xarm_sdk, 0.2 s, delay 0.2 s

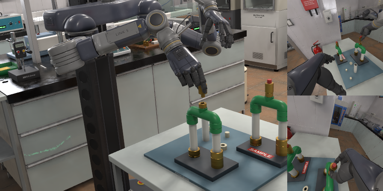R 627 -234 274, 21 28 -94, 81 -59 1, 12, tips 15 28 124, 16 63 125, 7 45 63, -10 42 56, -22 41 51. L 472 98 326, -1 -43 -90, -97 21 -9, 96, tips 15 12 123, 21 -106 124, 4 -106 125, -13 -107 122, -28 -104 102. Base. Camera 1196 -1114 629, -64 70 -33, 76 65 -10
right.set_servo_cartesian([627.2, -234.3, 273.9, 179.6, -20.5, 54.2])
right.set_gripper_position(103)
right.move_thumb(14.9, 27.7, 124.3)
right.move_index(15.6, 63.3, 125.3)
right.move_middle(6.7, 45.4, 62.9)
right.move_ring(-9.6, 42.3, 56.3)
right.move_little(-21.6, 41.3, 51.5)
left.set_servo_cartesian([472.2, 97.8, 326.1, -174.5, -24.8, -104.5])
left.set_gripper_position(850)
left.move_thumb(15.1, 12.0, 123.1)
left.move_index(21.1, -105.6, 124.2)
left.move_middle(4.0, -106.2, 125.3)
left.move_ring(-12.5, -106.9, 121.5)
left.move_little(-28.1, -104.4, 102.2)
base.move(0.0, 0.0, 0.0)

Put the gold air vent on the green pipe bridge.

right.set_servo_cartesian([625.0, -236.9, 264.8, 179.8, -20.3, 54.2])
right.set_gripper_position(0)
right.move_thumb(15.9, 38.5, 121.9)
right.move_index(17.1, 52.6, 122.3)
right.move_middle(6.7, 44.8, 63.6)
right.move_ring(-9.7, 42.5, 56.0)
right.move_little(-21.3, 41.4, 51.5)
left.set_servo_cartesian([473.3, 97.9, 325.5, -174.5, -24.8, -104.5])
base.move(0.0, 0.1, 0.0)
